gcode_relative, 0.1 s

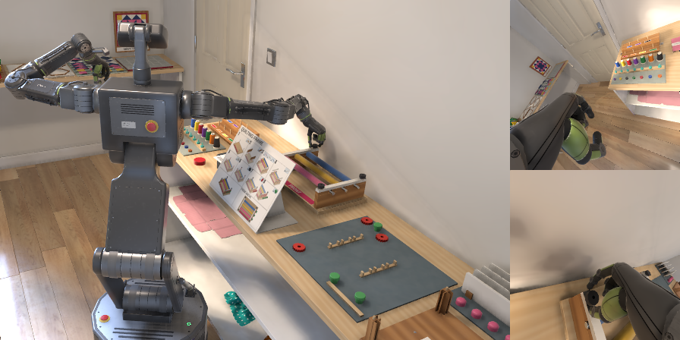R 428 -709 925, 0 0 -100, -25 -97 0, 13, tips 3 27 125, 28 65 126, 7 45 69, -10 42 62, -22 41 56. L 400 267 1168, 0 -1 -100, -96 27 0, 16, tips 17 -26 107, 17 -69 108, 6 -44 74, -10 -40 66, -22 -39 60. Base. Camera -1781 -431 1857, 90 0 -44, 3 -100 6

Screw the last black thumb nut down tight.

T1 G91 G1 X0.0 Y0.0 Z0.0 A0.0 B0.0 C0.0 S3.0
T1 M100 (thumb) 2.6 2.4 -1.0
T1 M100 (index) -2.4 -2.3 -1.0
